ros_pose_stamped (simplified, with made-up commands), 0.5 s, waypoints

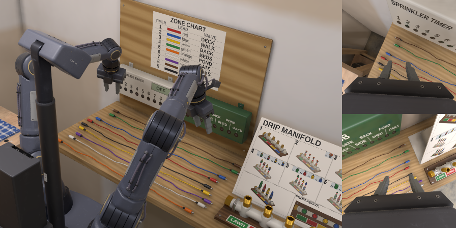R 471 -239 220, 25 -19 -95, -35 -93 9, 55. L 510 234 187, 25 19 -95, 35 -93 -9, 38. Base. Camera -671 -812 1026, 73 46 -52, 57 -82 7
right_pose: {position: {x: 0.4707, y: -0.2391, z: 0.2202}, orientation: {x: 0.972, y: -0.171, z: 0.142, w: 0.070}}
right_gripper: {position: 0.0547}
left_pose: {position: {x: 0.5102, y: 0.2335, z: 0.1872}, orientation: {x: -0.972, y: -0.171, z: -0.144, w: 0.071}}
left_gripper: {position: 0.0380}
base: {forward: 0.0000, left: 0.0000, turn_left: 0.000}

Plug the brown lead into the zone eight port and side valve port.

right_pose: {position: {x: 0.5864, y: -0.3191, z: 0.0818}, orientation: {x: 0.879, y: -0.346, z: 0.295, w: 0.142}}
right_gripper: {position: 0.0380}
left_pose: {position: {x: 0.5914, y: 0.2830, z: 0.0722}, orientation: {x: -0.879, y: -0.346, z: -0.295, w: 0.141}}
base: {forward: 0.0001, left: 0.0000, turn_left: 0.000}
